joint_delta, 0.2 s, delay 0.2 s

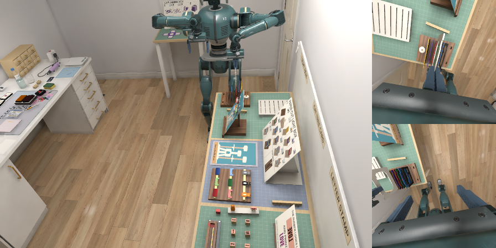R joints 117 30 -94 102 -65 95 -108, 407 -88 407, 0 0 -100, 0 -100 0, 110. L joints 113 41 -111 112 102 -78 67, 423 156 285, 4 1 -100, 0 -100 -1, 2. Torso joints 478. Base. Camera 2141 245 1283, -73 -22 -65, -17 98 -13

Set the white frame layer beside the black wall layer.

R500499500499500500500500 L458387511510467543627501 B500500500
